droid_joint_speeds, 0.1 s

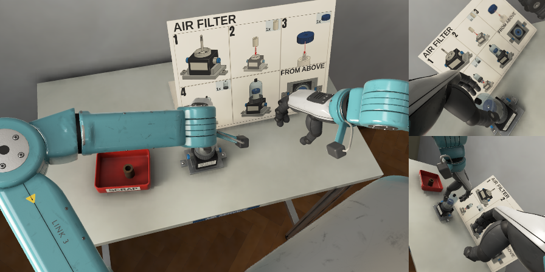R joints 117 38 -77 120 80 -78 51, 486 -68 198, 0 0 -100, 82 57 0, 44, tips 15 17 124, 24 76 125, 6 76 125. L joints -49 142 69 121 68 -70 87, 533 120 115, 0 -1 -100, -100 5 0, 62, tips 30 -4 124, 24 -81 126, 6 -82 126. Torso joints 170. Base. Camera 127 166 799, 50 -6 -86, -5 -100 5

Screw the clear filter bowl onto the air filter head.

[0.00, 0.04, 0.01, 0.04, 0.01, 0.00, 0.00, 0.54, 0.000, 0.000, 0.000, 0.000, 0.000, 0.000, 0.000, 0.000, 0.000, 0.06, 0.27, 0.07, 0.26, 0.02, -0.21, 0.48, 0.37, -0.015, 0.001, 0.002, 0.000, 0.000, 0.000, 0.000, 0.000, 0.000, 0.000, 0.001, 0.004, 0.01]
